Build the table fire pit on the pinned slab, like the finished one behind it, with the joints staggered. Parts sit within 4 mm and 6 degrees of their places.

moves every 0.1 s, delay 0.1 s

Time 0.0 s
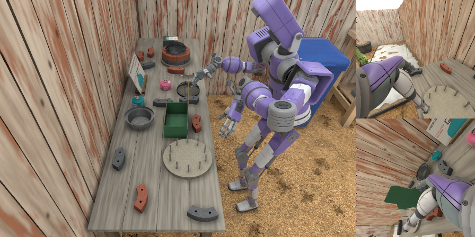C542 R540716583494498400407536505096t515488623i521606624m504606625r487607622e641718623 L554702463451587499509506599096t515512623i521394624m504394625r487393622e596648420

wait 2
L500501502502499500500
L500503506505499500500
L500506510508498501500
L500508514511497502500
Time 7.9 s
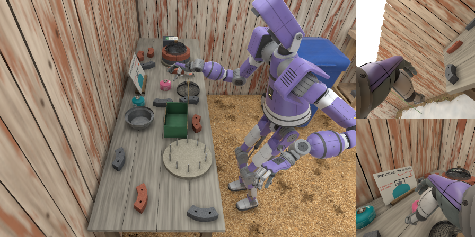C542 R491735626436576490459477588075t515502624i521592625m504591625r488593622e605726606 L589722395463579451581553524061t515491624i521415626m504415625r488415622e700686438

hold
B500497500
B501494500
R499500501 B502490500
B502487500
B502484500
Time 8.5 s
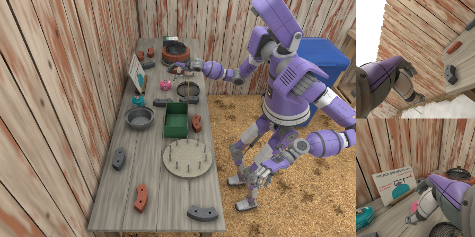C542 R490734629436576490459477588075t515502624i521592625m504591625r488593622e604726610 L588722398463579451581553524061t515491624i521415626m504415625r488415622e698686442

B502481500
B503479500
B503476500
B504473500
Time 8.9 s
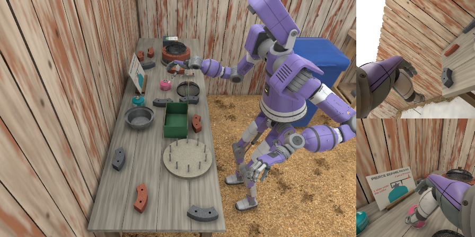C542 R488734637436576490459477588075t515502624i521592625m504591625r488593622e601726618 L585722406463579451581553524061t515491624i521415626m504415625r488415622e696686450

B504471500
B504469500
B504467500
B505465500
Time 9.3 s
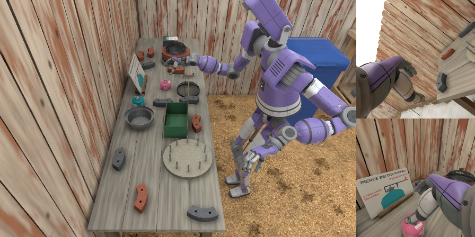C542 R484734649436576490459477588075t515502624i521592625m504591625r488593622e597726631 L581722419463579451581553524061t515491624i521415626m504415625r488415622e692686463

B505463500
B505462500
B506461500
B506462500
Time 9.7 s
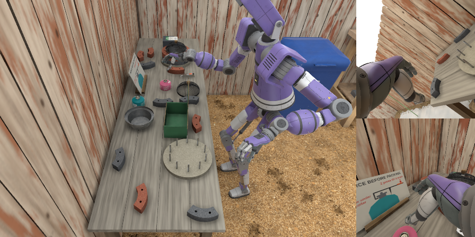C542 R479735665436576490459477588075t515502624i521592625m504591625r488593622e592726647 L576722434463579451581553524061t515491624i521415626m504415625r488415622e687686479

B505461500
B505460500
B505460500
B506461500
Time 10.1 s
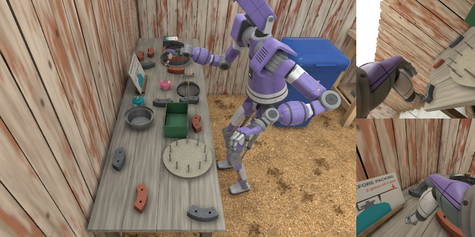C542 R473734683436576490459477588075t515502624i521592625m504591625r488593622e586726663 L571722453463579451581553524061t515491624i521415626m504415625r488415622e681686495

B505462500
B505462500
B505463500
B505464500
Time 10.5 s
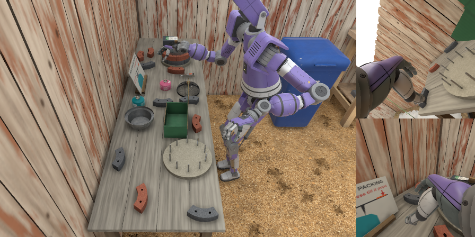C542 R468734699436576490459477588075t515502624i521592625m504591625r488593622e581726679 L566722468463579451581553524061t515491624i521415626m504415625r488415622e676686511

B505466500
B505469500
B504471500
B503473500
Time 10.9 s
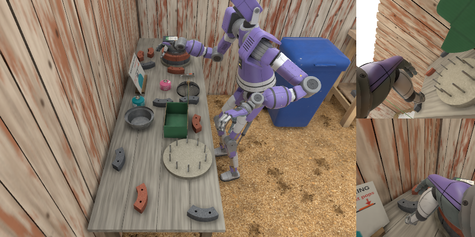C542 R464735710436576490459477588075t515502624i521592625m504591625r488593622e577726692 L561722480463579451581553524061t515491624i521415626m504415625r488415622e672686524

B503476500
B503479500
B503481500
B502484500
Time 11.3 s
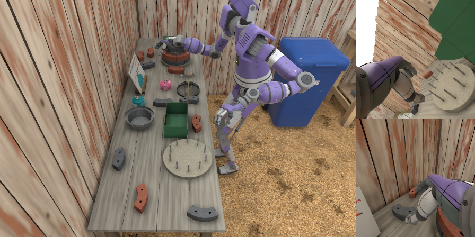C542 R461735720436576490459477588075t515502624i521592625m504591625r488593622e574726701 L558722490463579451581553524061t515491624i521415626m504415625r488415622e669686533

B502487500
B501490500
B501493500
hold
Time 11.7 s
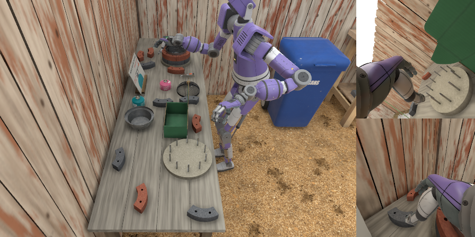C542 R459735725436576490459477588075t515502624i521592625m504591625r488593622e573726706 L557722495463579451581553524061t515491624i521415626m504415625r488415622e667686538

hold
hold
R496501499
R491505499
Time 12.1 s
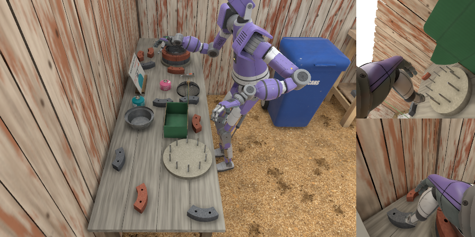C542 R458735725436576490459477588075t515502624i521592625m504591625r488593622e572726705 L557722495463579451581553524061t515491624i521415626m504415625r488415622e667686538

R481513497
R473522496
R469531495
R470536495
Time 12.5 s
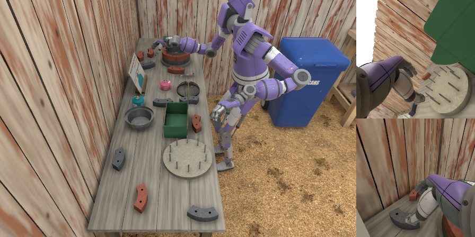C542 R450742724436576490459477588075t515502624i521592625m504591625r488593622e564724701 L557722495463579451581553524061t515491624i521415626m504415625r488415622e667686538

R476534496500501500500
R484528497
R491520498
R496511499500500500500
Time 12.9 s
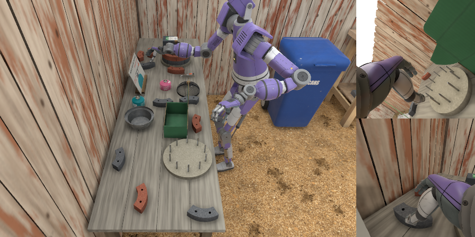C542 R440755723436576490459477588075t515502624i521592625m504591625r488593622e556722695 L557722495463579451581553524061t515491624i521415626m504415625r488415622e667686538

R498505500
hold
hold
hold
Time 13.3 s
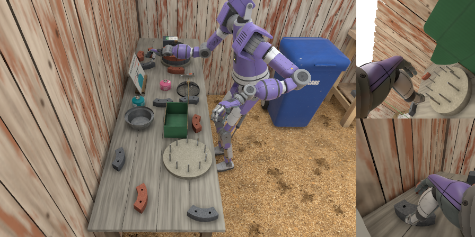C542 R440757722436576490459477588075t515502624i521592625m504591625r488593622e555722695 L557722495463579451581553524061t515491624i521415626m504415625r488415622e667686538

R497506499t500506500i500495500m500495500r500495500
R494513498
R492519498i500495500m500495500r500495500
R492522498t500505500i500495500m500495500r500495500
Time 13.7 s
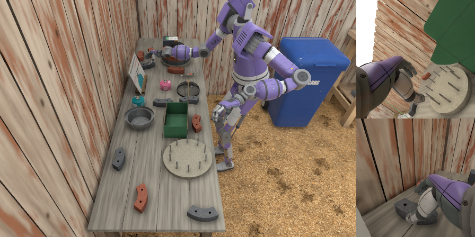C542 R437762722436576490459477588065t515507624i521587625m504587625r488588622e552720693 L557722495463579451581553524061t515491624i521415626m504415625r488415622e667686538

R495522499t500505500i500495500m500495500r500495500
R498519499i500495500m500495500r500495500
R499515500t500504500i500495500m500495500r500495500
R499510500t500504500i500495500m500495500r500495500
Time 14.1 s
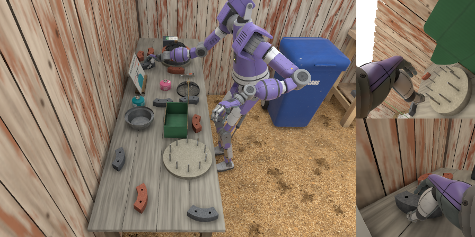C542 R436770721436576490459477588054t515512624i521581625m504581625r488582622e547717691 L557722495463579451581553524061t515491624i521415626m504415625r488415622e667686538

R500506500t500504500i500495500m500495500r500495500
Rt500504500i500495500m500495500r500495500
Rt500504500i500495500m500495500r499500500
Rt500504500i500501500m500495500r500501500
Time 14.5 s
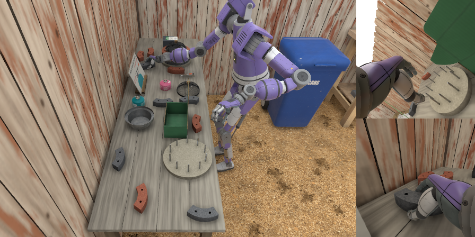C542 R436772722436576490459477588045t515516624i521577626m504575625r488577622e546717690 L557722495463579451581553524061t515491624i521415626m504415625r488415622e667686538

Rt500499500i500501500m500495500
Rt500506499i500495499m500498499r500499500
Rt501522496i500485498m500494498r500497500
Rt503536489i499478495m500490496r500494499
Rt503540486i499476494m500488496r500493499
Rt503540486i499475493m500486496
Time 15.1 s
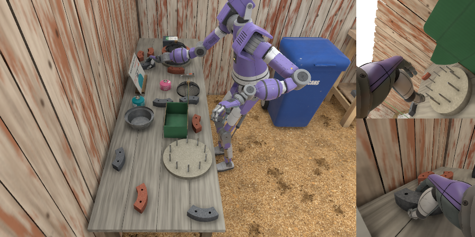C542 R436772721436576490459477588040t516519624i520576625m504573625r488575621e546717690 L557722495463579451581553524061t515491624i521415626m504415625r488415622e667686538

Ri500474493e501500504
Rr500496500e502499509
R500500500e502498513
Re502497514
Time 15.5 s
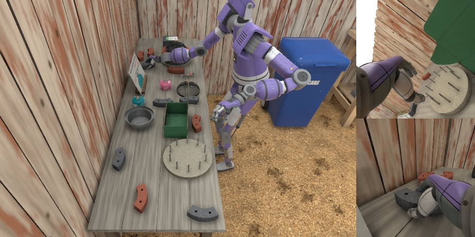C542 R436772721436576490459477588040t516519624i520576625m503572625r488573621e546716694 L557722495463579451581553524061t515491624i521415626m504415625r488415622e667686538

Re501496514
Re500495514
Re500494514
Re499494513
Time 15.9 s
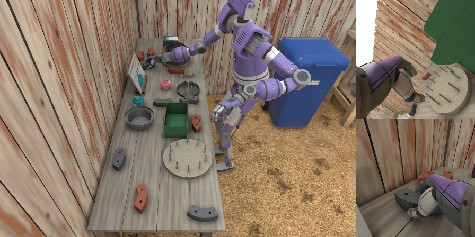C542 R436772721436576490459477588040t516519624i520576625m503572625r488573621e546714700 L557722495463579451581553524061t515491624i521415626m504415625r488415622e667686538

Re498493512
Re497492512
Rt501540485i500475493r500496500e497492511
Re496492510
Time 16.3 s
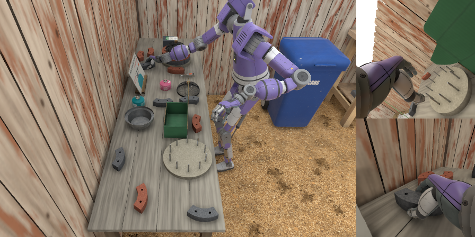C542 R436772721436576490459477589040t516519624i520576625m503572625r488573621e545711705 L557722495463579451581553524061t515491624i521415626m504415625r488415622e667686538

Re496491509
R500498500
R500496500
R503491500
